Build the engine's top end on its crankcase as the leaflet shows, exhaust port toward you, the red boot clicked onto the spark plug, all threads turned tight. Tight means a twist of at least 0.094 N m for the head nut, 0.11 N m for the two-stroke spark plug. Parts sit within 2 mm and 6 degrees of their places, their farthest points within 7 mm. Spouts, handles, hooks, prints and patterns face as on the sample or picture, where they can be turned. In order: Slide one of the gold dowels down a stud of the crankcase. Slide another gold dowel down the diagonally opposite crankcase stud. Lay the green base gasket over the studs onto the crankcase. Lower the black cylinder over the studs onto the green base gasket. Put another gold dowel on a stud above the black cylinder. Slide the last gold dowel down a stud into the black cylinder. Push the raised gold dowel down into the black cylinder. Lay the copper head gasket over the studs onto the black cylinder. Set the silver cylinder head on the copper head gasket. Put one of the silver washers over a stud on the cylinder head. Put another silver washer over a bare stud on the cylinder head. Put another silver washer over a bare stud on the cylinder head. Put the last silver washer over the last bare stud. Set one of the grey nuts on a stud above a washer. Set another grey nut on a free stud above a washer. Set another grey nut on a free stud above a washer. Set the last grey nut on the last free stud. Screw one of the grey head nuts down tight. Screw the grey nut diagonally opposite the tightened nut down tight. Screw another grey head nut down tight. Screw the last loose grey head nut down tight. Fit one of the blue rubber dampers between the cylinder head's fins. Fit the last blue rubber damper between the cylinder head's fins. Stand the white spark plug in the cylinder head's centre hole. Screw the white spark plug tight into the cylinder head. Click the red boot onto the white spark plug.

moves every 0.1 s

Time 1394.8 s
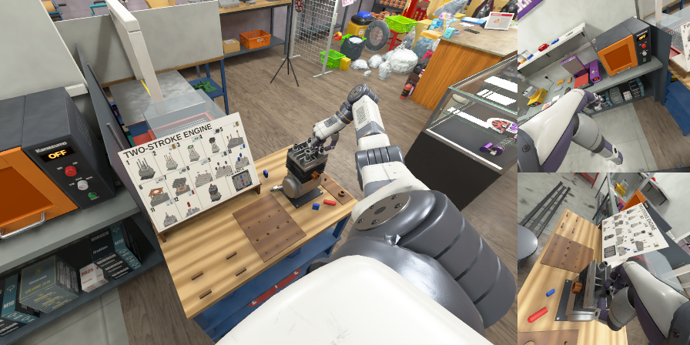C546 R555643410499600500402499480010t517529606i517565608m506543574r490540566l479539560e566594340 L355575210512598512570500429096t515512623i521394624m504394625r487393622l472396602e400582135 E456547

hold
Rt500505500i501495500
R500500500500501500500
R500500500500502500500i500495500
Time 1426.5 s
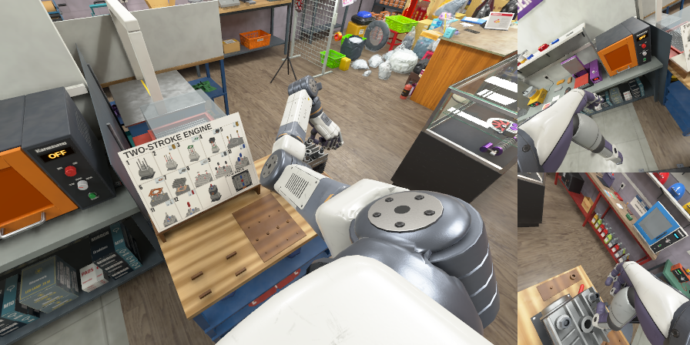C547 R556636407499600500588501453021t516522607i517572608m506543574r490541565l479539559e513600339 L355575210512598512570500429096t515512623i521394624m504394625r487393622l472396602e400582135 E456547

R506498484500473500500
R506501482500469500500
R506504482501468500500
R506508483501468500500
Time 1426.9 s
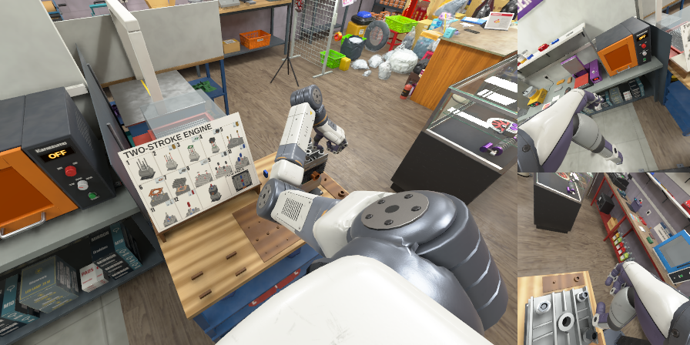C546 R558636401498600500599502489021t516522607i517572608m506543574r490541565l479539559e512613327 L355575210512598512570500429096t515512623i521394624m504394625r487393622l472396602e400582135 E456547

R505511483500468500500
R504514484500467499500
R503516485500467499500
R502518485501467499500
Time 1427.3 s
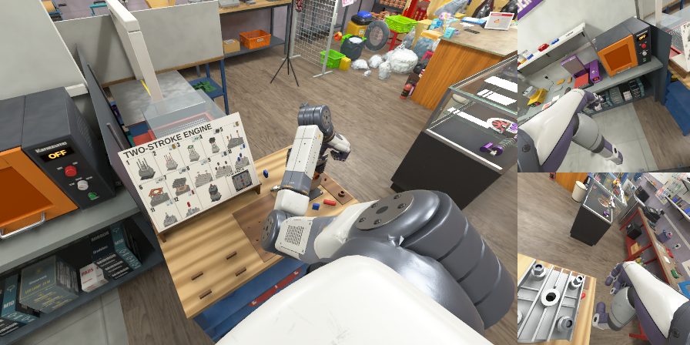C547 R560640396498600500596501527021t516522607i517572608m506543574r490541565l479539559e514624313 L355575210512598512570500429096t515512623i521394624m504394625r487393622l472396602e400582135 E456547

R501519485501468499500
R500520486501468498500e522522460
R501519486501468498500
R501520486502467498500
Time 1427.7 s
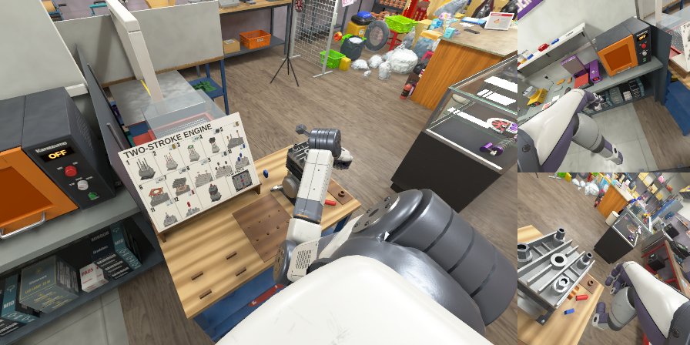C546 R560647390501600501577499564021t516522607i517572608m506543574r490541565l479539559e522632299 L355575210512598512570500429096t515512623i521394624m504394625r487393622l472396602e400582135 E456547

R501520486502467499500
R500520486502467499500
R500519486502468499500
R500520486502468498500
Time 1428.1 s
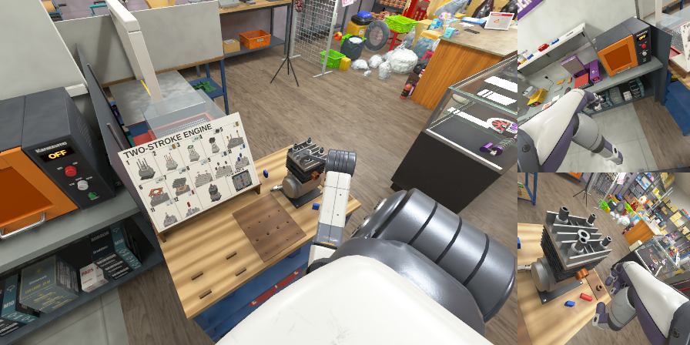C546 R560656384502600504537496593021t516522607i517572608m506543574r490541565l479539559e534637285 L355575210512598512570500429096t515512623i521394624m504394625r487393622l472396602e400582135 E456547

R501520486502468498500
R500521487501467498500
R500520489502468499500e562490474
R499521490502468499500e579480478
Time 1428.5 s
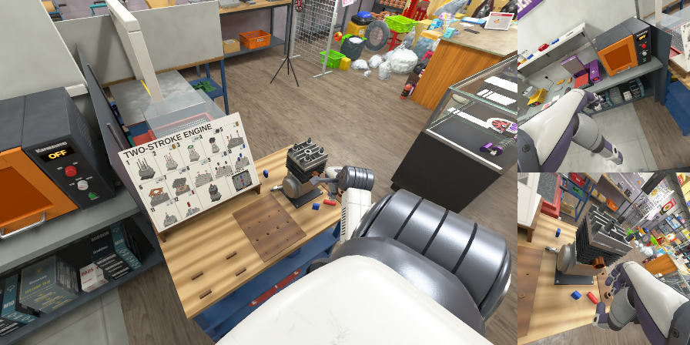C546 R560663380503600507495493600021t516522607i517572608m506543574r490541565l479539559e552636274 L355575210512598512570500429096t515512623i521394624m504394625r487393622l472396602e400582135 E456547

R499523491501468499500e581473484
R498525493501468499500
R497525496501467499500
R496525499501467499500
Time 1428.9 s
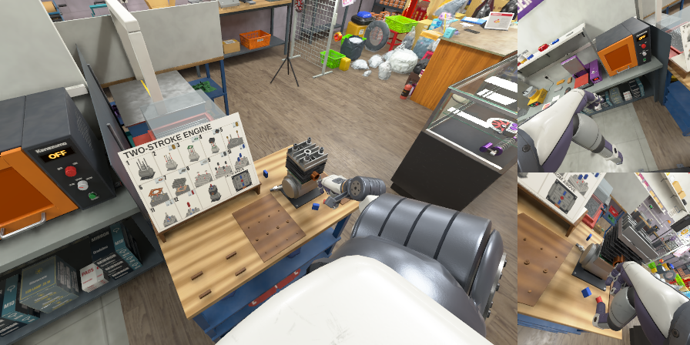C546 R559672377502600510454492588021t516522607i517572608m506543574r490541565l479539559e577627271 L355575210512598512570500429096t515512623i521394624m504394625r487393622l472396602e400582135 E456547

R495525501500467499500e525485522
R495526502500468499500
R495525503501467499500
R495524505501468499500
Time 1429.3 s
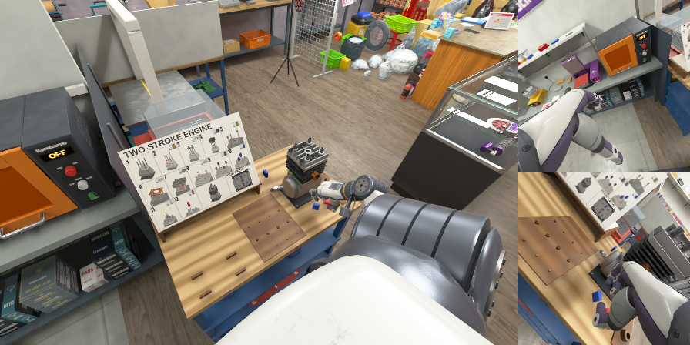C546 R558680377500600510424493565021t516522607i517572608m506543574r490541565l479539559e585621280 L355575210512598512570500429096t515512623i521394624m504394625r487393622l472396602e400582135 E456547

R494523506501469499500
R494520507500473499500
R495516507500478499500
R498516510500484499500
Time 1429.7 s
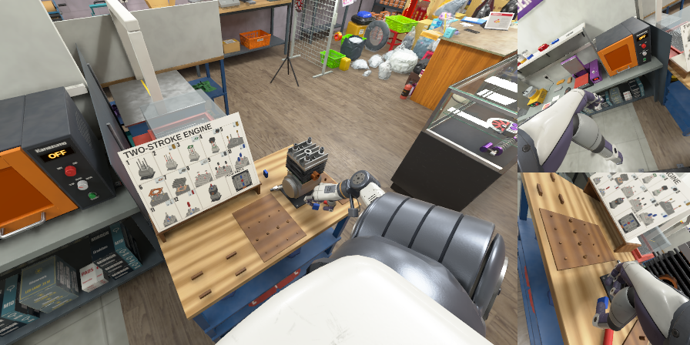C547 R556690380497599510404494529021t516522607i517572608m506543574r490541565l479539559e583619294 L355575210512598512570500429096t515512623i521394624m504394625r487393622l472396602e400582135 E456547

R500517512500490500500
R501515512500495500500
R501510510
R501505505
